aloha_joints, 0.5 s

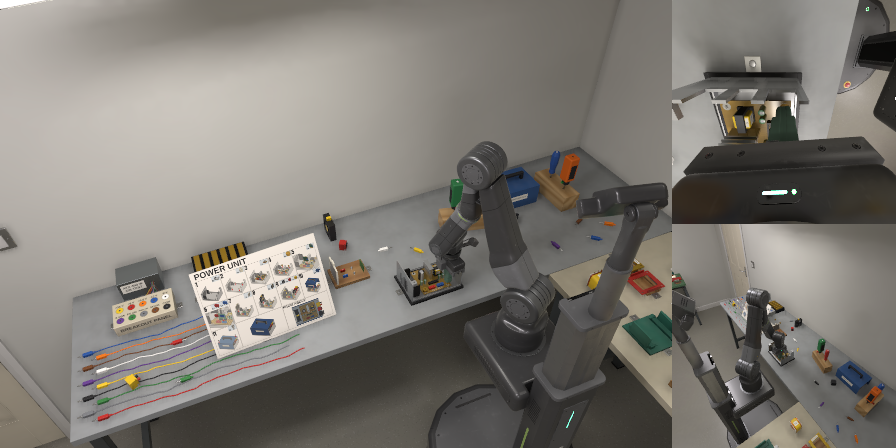R joints -29 34 122 -1 24 -66, 354 85 47, 0 0 -100, -100 -10 0, 0. Torso joints 503. Base. Camera -722 775 1470, 71 -20 -67, -34 -94 -8
[-0.500, 0.585, 2.134, -0.013, 0.423, -1.155, 0.00, 0.503, 0.000, 0.000, 0.000]

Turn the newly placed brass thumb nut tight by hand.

[-0.497, 0.593, 2.137, -0.007, 0.408, -0.222, 0.00, 0.502, 0.000, 0.000, 0.000]
